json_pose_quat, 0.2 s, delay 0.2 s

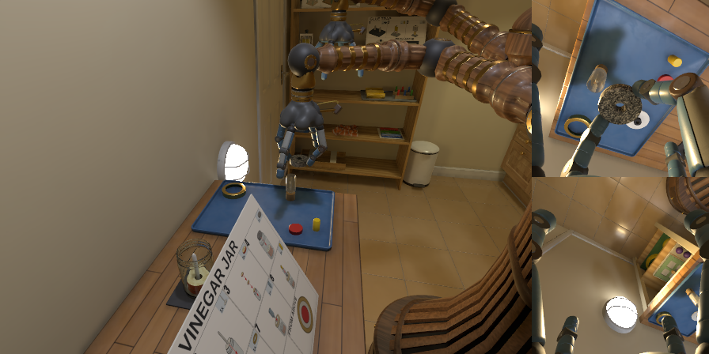R 688 -320 361, 0 0 -100, 0 100 0, 195, tips 0 -110 179, 109 0 179, 0 109 179, -109 0 179. L 620 155 186, 0 0 -100, -100 6 0, 51, tips 0 34 179, 123 0 174, 0 -36 178, -116 0 177. Base. Camera 299 912 586, 44 -75 -50, -87 -50 -2
{"right": {"position": [0.688, -0.320, 0.361], "rotation": [0.000, 0.000, -1.000, -0.001], "gripper": 0.195, "thumb": [0.000, -0.110, 0.179], "index": [0.109, 0.000, 0.179], "middle": [0.000, 0.109, 0.179], "ring": [-0.109, 0.000, 0.179]}, "left": {"position": [0.620, 0.155, 0.186], "rotation": [0.000, 0.685, -0.728, 0.000], "gripper": 0.051, "thumb": [0.000, 0.034, 0.179], "index": [0.123, 0.000, 0.174], "middle": [0.000, -0.036, 0.178], "ring": [-0.116, 0.000, 0.177]}, "base": [0.000, 0.000, 0.000]}

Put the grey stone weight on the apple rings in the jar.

{"right": {"position": [0.688, -0.320, 0.359], "rotation": [0.001, 0.000, -1.000, -0.001]}, "left": {"position": [0.649, 0.244, 0.222], "rotation": [0.001, 0.698, -0.716, -0.002], "gripper": 0.036, "thumb": [0.000, 0.026, 0.175], "index": [0.123, 0.000, 0.175], "middle": [0.000, -0.025, 0.174], "ring": [-0.115, 0.000, 0.177]}}
